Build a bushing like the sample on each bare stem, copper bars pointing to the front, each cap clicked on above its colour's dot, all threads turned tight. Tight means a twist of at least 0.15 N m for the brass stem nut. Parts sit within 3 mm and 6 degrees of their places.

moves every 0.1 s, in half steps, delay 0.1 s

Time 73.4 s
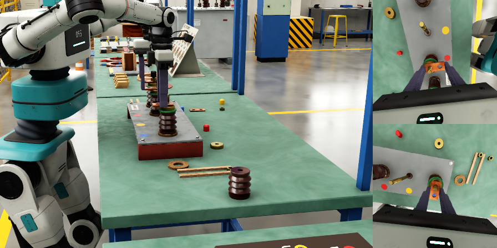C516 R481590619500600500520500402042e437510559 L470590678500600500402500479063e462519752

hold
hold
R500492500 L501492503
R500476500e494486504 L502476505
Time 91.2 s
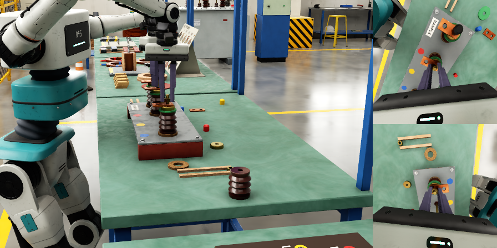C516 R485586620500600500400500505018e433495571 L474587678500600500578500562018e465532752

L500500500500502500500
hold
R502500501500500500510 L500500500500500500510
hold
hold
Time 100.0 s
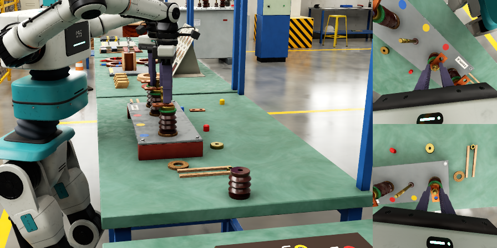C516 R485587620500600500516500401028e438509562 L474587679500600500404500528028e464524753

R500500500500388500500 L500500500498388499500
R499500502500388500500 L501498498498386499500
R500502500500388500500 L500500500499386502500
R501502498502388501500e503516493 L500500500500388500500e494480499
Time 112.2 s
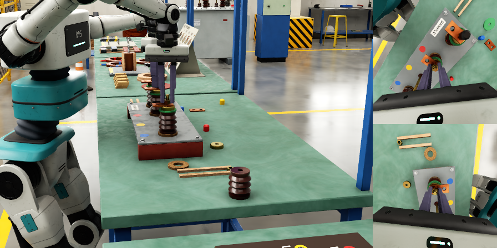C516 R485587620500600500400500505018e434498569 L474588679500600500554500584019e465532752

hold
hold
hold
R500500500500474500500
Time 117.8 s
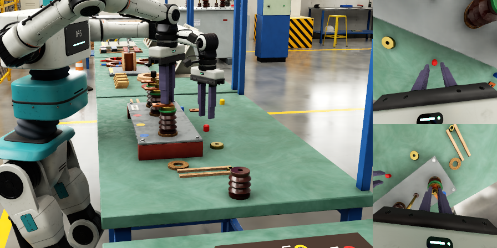C516 R485588620500600501429500429018e436504564 L518615675500600500435500576037e473543735

R503500499498564499500
R503500499498546499500e494482513
R501500498500542500500
R500500500500532500500
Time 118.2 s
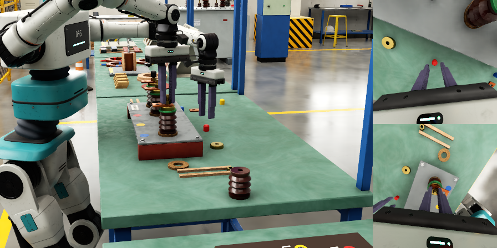C516 R485588620500600500407500463019e435501566 L518615675500600500435500576037e473543735

R500500500500516500500
hold
hold
L500510500
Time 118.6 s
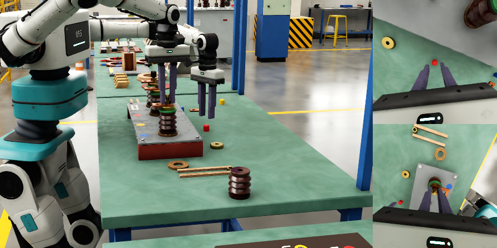C516 R485588620500600500405500469019e435500567 L518615675500600500435500576037e473543735

L498522499
L498536499
L500544500
L500540500
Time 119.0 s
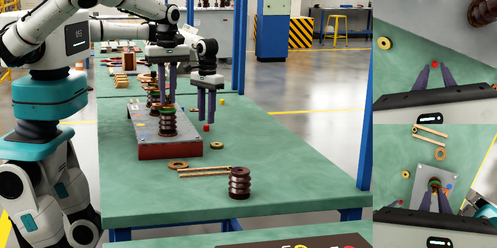C516 R485588620500600500405500469019e435500567 L518622675500600500435500576037e473546735

L501530498
L501518498
R500500500500502500510 L500510500500500500463
R500500500500502500509
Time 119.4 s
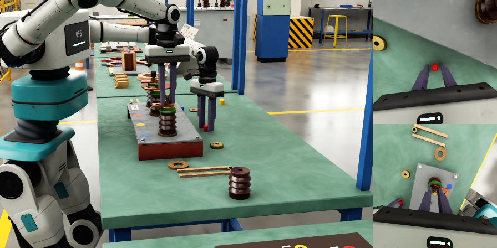C516 R485588620500600500405500469019e435500567 L518627675500600500435500576037e473549734

L500502500
hold
hold
hold
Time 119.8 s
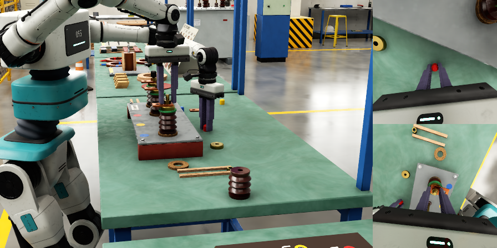C516 R485588620500600500405500470028e435500567 L518627675500600500435500576021e473549734

R501496498 L499498502
R502486494 L496484500
R503478488 L488466502
R507484468 L474438504500494500500
R511500448500498500540e495502487 L458412506500486500500e492452534
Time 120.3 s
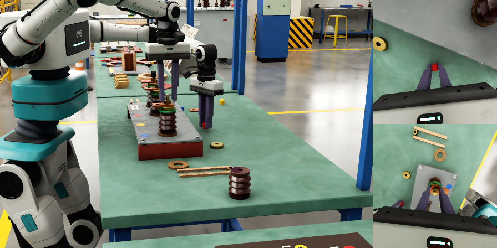C516 R486584618500600500405500470028e433500565 L516622676500600500435500576021e472545737

R516536433500496500540e494524465 L442400508499480502500e489446536
R518568427500490500540 L432398512501476503500
R516582433500470500540 L425398511501474503500
R515580439499452497520 L421400512501474503500
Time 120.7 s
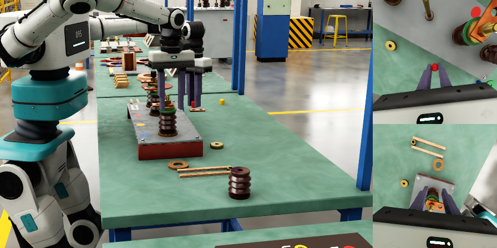C516 R489595603499600500407499463067e433508556 L503599677501600500423501564021e469534746

R513576445499444497500 L416406514501474503500
R511572448500444500500 L416412514501474503500
R511564455500452500500 L423430512501478503500
R510552463498462499500 L434452511500484504500e484470517
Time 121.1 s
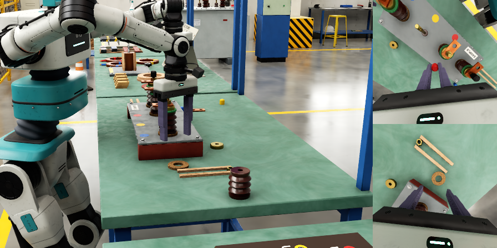C516 R492611591499600500430500429077e434519550 L485579680502600500412501548021e464525752

R506536476498474499500 L453476508500490504500
R503524488501486498500 L470496504501494503500
R502512496 L487502501
L496502500
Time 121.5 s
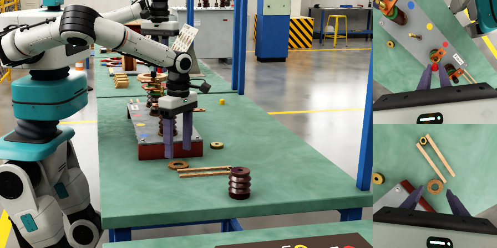C516 R494619586500600500443500418077e435522549 L475575681500600500409500542021e463522754

hold
L500500500
hold
L498502495
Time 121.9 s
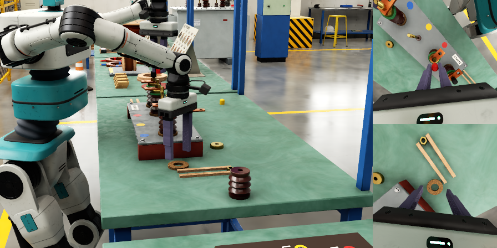C516 R494619586500600500443500418077e435522549 L475575681500600500409500542021e463522754

L495506491
L494510489
L494512489
L497512492
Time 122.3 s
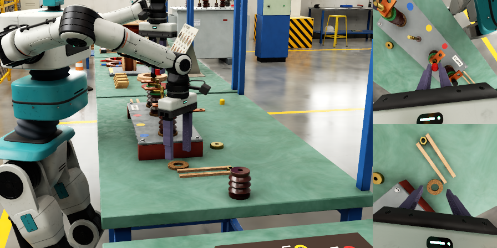C516 R494619586500600500443500418077e435522549 L474576680500600500409500542021e463523752

L497512497498500499500
L498512499
L500510500
L500512500
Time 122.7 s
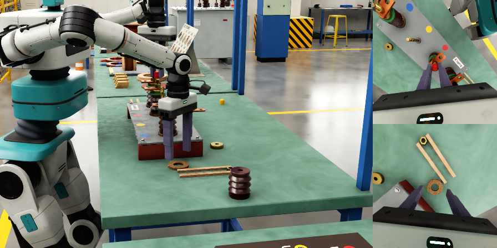C516 R494619586500600500443500418077e435522549 L474579679500600500409500542021e464524752

L500514500
L500510500
L500508500
L500508500
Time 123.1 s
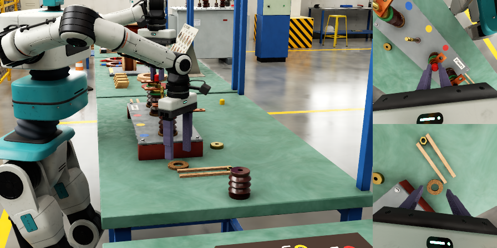C516 R494619586500600500443500418077e435522549 L474582678500600500409500542021e464525752

L500510500
L500510500
L500508500
L500510500
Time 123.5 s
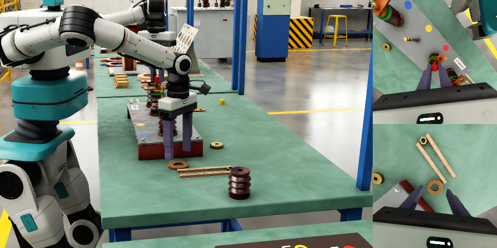C516 R494619586500600500443500418077e435522549 L474583678500600500409500542021e464526753

hold
L500510500
hold
L498504499
L498498499
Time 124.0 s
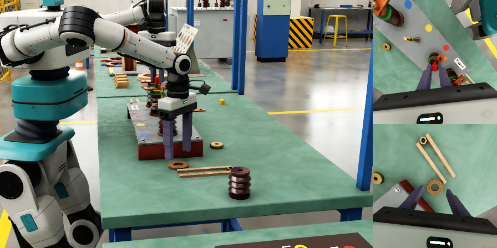C516 R493619586500600500443500418077e435522549 L474583679500600500409500542021e464526753

L498496499
L498492499
hold
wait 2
R500514500
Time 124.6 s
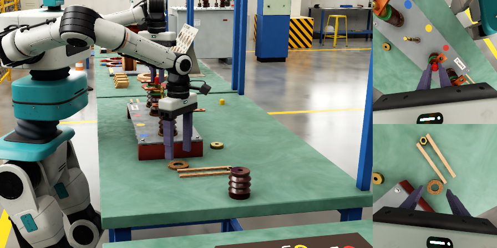C516 R494619586500600500443500418077e435522549 L474583679500600500409500542021e464526753

R500528500e506528496
R500536500e506532496
R498534499
R498524499 L498494499
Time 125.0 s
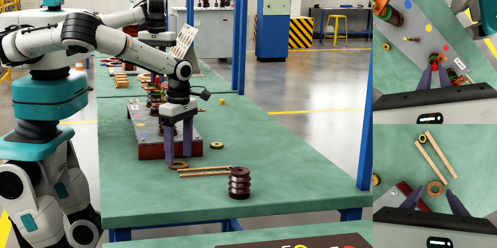C516 R494624586500600500443500418077e436527549 L474583679500600500409500542021e464526753

R500514500500500500475 L498496499500500500513
L498498499
hold
hold
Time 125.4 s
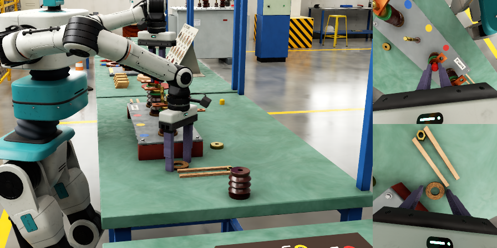C516 R494628586500600500443500418077e436529549 L474583678500600500409500542024e464526752

hold
hold
R500496500 L500500500
R500484500 L500492500
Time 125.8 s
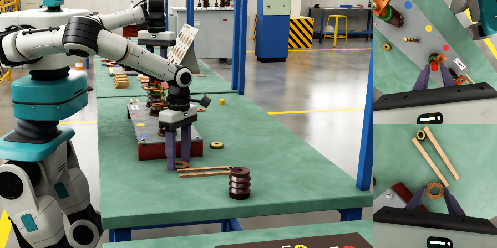C516 R494628586500600500443500418060e436529549 L474583678500600500409500542034e464526752

R503466503500498500500 L501482503
R509440515500488500500 L503470512
R517418531500476500500 L509462526500502500500
R527408553500464500500 L518472549e475490537
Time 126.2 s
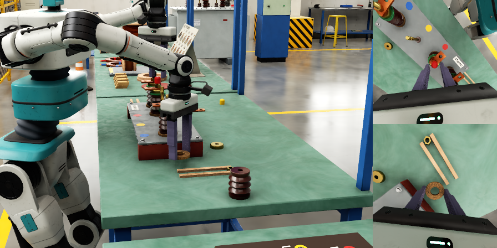C516 R496615590500600500451501413060e436523550 L475577681500600500409500542034e463524754

R531408570499456502500 L527492575500504500500
R527414584499452502500 L534518593500506500500
R519420593500448500500 L536540603500508500503
R506426596501446498500 L536556603502508501500
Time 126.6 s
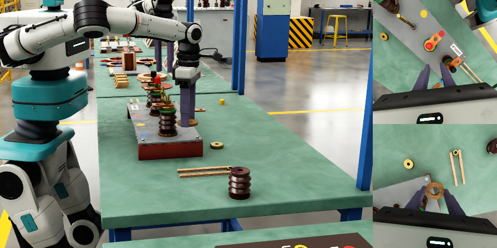C516 R501595608499600500487500401060e442517563 L481580701500600499411500546034e453529769

R492430599501446498500 L535564600503508499500
R474438600500446500500 L535570596501508498500
R457446599500448500500e506468551 L533574595500508500500
R442460595502452501500e499468539 L532576592503508499500
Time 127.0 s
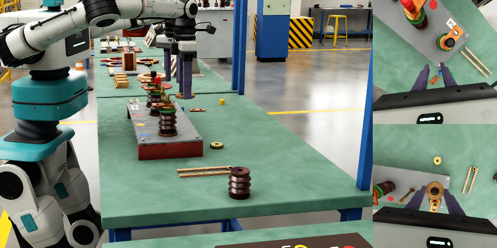C516 R496581630500600500528500404060e444511575 L489595723499600499415500552037e441538780

R433472584502456501500e498476530 L531576585503508499500
R435486570502464501500 L524570569501506498500
R447498553499474502500 L519560552501504498500
R466504538499482502500 L511544529
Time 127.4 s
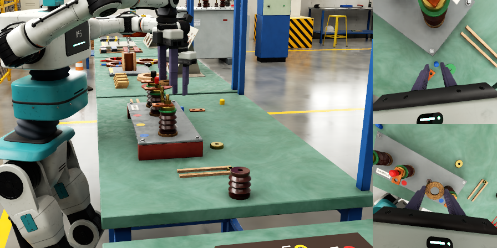C516 R482577646500600499554499416060e444506581 L494611739500600500417500556037e435542784

R483504525502490501500 L506528511501502498500
R493504512502496501500 L503514503
L500504500
R500500500
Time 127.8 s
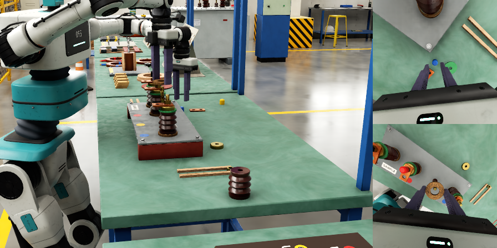C516 R479578649500600500558500419060e445507583 L495615740500600500418500557037e434543785

hold
R501502498
R501514498
R500528500
R502544501
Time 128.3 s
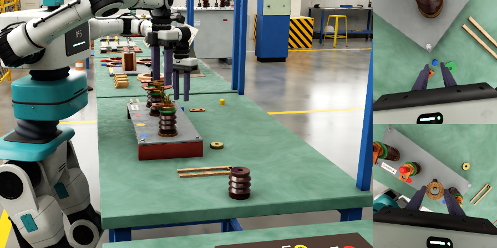C516 R479579649500600500558500419060e445507582 L495615740500600500418500557037e434543785

R500560500
R500570500
R500576500
R500576500 L500510500
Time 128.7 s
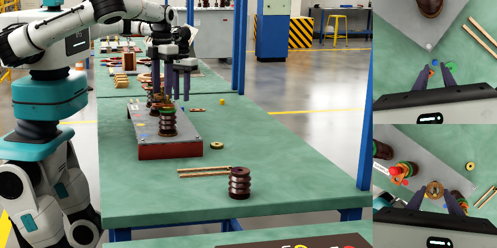C516 R479594649500600500558500418060e448515582 L495615740500600500418500557037e434543785

R500572500 L498522499
R500558500 L498534499
R500542500 L501540498
R500528500 L500538500
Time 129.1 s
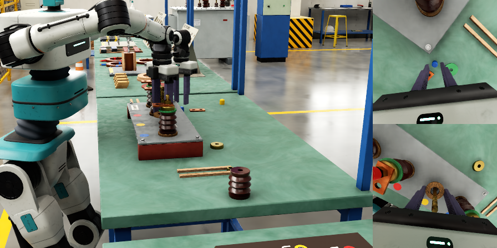C516 R479609649500600500558500418060e451521583 L495621740500600500418500557037e435544784

R500518500 L500530500
R500514500 L500520500
R500512500 L500510500500500500500
L500504500
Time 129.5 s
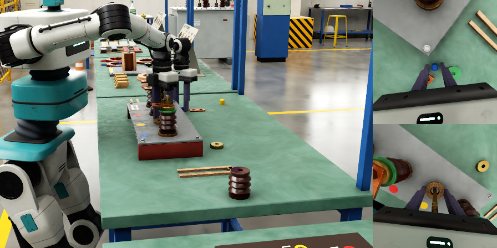C516 R479613649500600500558500419060e451523583 L495627740500600500418500557037e435546784

hold
hold
R500500500500500500513 L500500500500500500463
hold
hold
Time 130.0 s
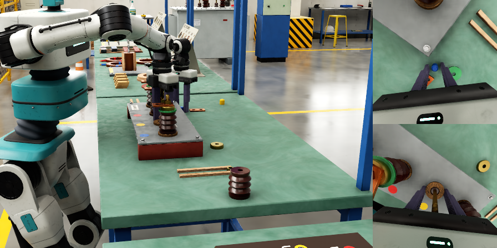C516 R479613649500600500558500419060e451523583 L495627740500600500418500557034e435546784

hold
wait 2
R500498500
R500490500 L500494500
R500480500 L500486500e499490502
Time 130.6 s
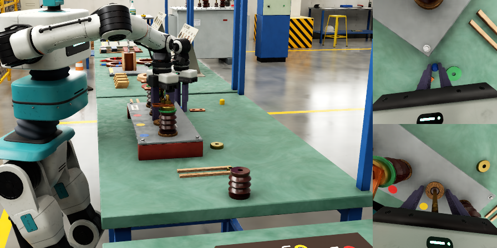C516 R479613649500600500558500419073e451523583 L495627740500600500418500557021e435546784

R501464498500502500500 L501474498
R501448498 L502464494
R501430498499506497500e486458498 L501452487500494500500
R504412495497512497500e479448498 L502444475500488500500
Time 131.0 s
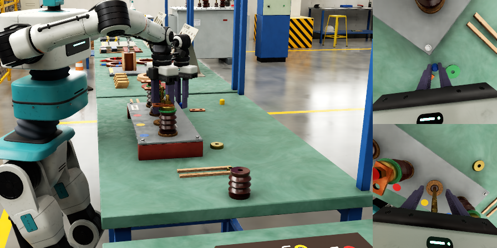C516 R480603649500600500557500418073e449516582 L495620739500600500417500556021e435543784

R507396483499516497500e475446492 L505438459499484502500
R515388470500518496500 L508436442499480502500
R527396447498520495500 L508440425502476501500
R535412424498520495500 L507444414500474500500
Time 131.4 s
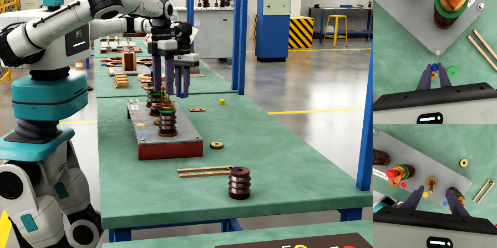C516 R482583645504600499547498412073e444507580 L496608731500600500411500546021e440541781

R546436404499520493500 L506450407500472500500e556478452
R551458391499522493500 L503454403500472500500e557474444
R554474386499522493500 L502460400500470500500e555474439
R554486384499522493500 L500464400498468499500e549474436
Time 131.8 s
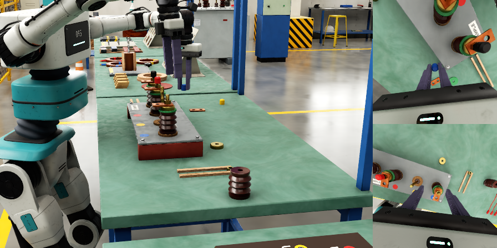C516 R493567622509600498530495405073e436503566 L497595708500600501403500523021e456535767

R554498384499524493500 L498466399498468499500
R554506384499524493500 L494470397498470499500
R555510382500522491500 L494472397498470499500
R555516382500522491500 L492472398498468499500
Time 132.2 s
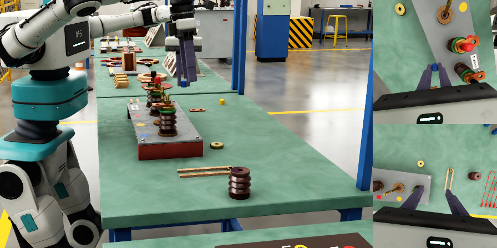C516 R506566596514599496512494401073e433507557 L497588685500600501400500499021e466529750

R554522384500524491500 L488474397500468500500
R555528389500524491500 L484476397500468500500
R555536389501522492500 L481478398498470499500
R552540390502522490500 L479480397498470499500
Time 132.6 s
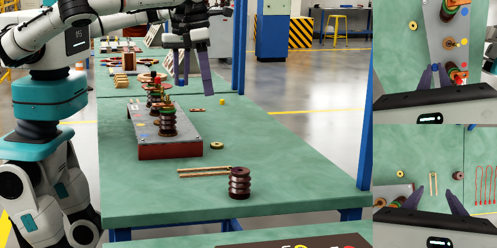C516 R518572570518598494494495400073e434514553 L494582662500600501403500475021e472525729

R551550393500520489500 L476480398498472499500
R550560400500520491500 L472480399498474499500
R545574411501520492500 L471482405498474499500e489478415
R540584423501518492500 L472486414498478499500
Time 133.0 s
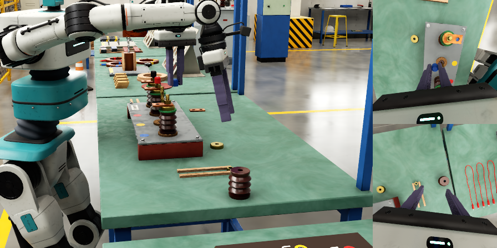C516 R528582549522597492480497402073e438522553 L489578641500600501410500457021e472522713

R529582447501514492500 L475488428498484499500
R521574472501510494500 L480490446498488499500
R512554488500506496500 L487492464498490499500
R505534498499504497500 L494496478
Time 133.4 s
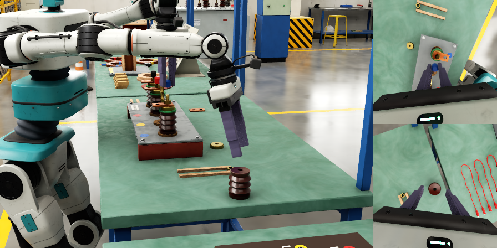C516 R534600536526596491468500405073e443534557 L484575625500600500417500444021e469519698

R502516501 L498498490
L499500497500500500500
hold
hold
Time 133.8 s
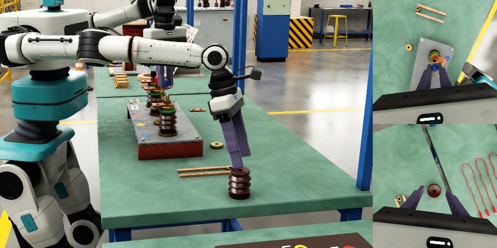C516 R535605536526596491467500406073e443536557 L483575622500600500418500442021e468518695

L503504497
L506506492
L507510488
L507512490
